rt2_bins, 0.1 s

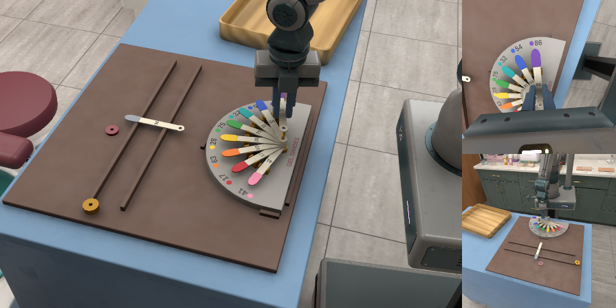R 407 -24 973, -1 0 -100, -99 -15 1, 13. Camera 401 770 1657, 9 -69 -71, -99 -14 2

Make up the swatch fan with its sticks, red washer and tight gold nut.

0 128 128 127 128 128 128 255
